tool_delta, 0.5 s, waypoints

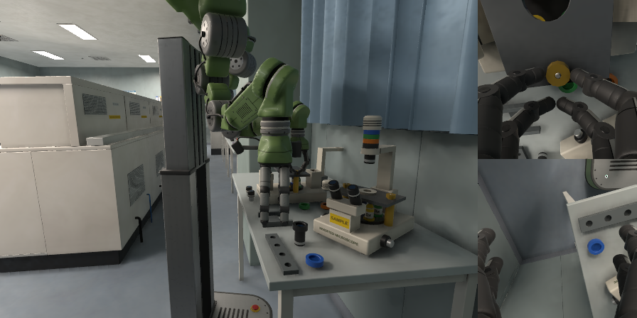R 73 189 513, 0 100 0, 14 0 99, 126, tips 18 -74 147, 18 74 147, -18 74 147, -18 -74 147. L 249 242 1068, 0 100 0, 100 0 -7, 26, tips 18 21 145, 18 -21 146, -18 -9 145, -18 7 146. Base. Camera 1195, 0 17 99, 100 2 0

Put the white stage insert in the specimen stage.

R500500500 L496561475482497466556t500529501i500473501m500464501r500539501 B500500500
